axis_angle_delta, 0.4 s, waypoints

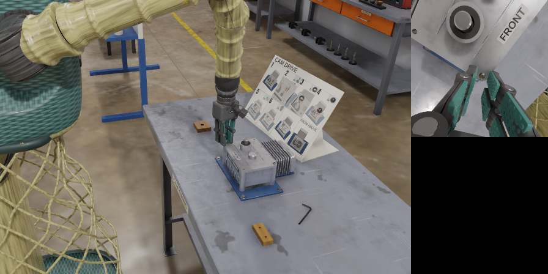R 663 -81 977, 0 0 -100, -93 -37 0, 19. Base. Camera 260 -1306 1757, 22 83 -52, 97 -25 3

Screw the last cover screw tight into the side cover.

position: -0.8 -0.7 0.0; rotation: 0.00 0.00 1.00 49.0
base: 0.0 0.0 0.0
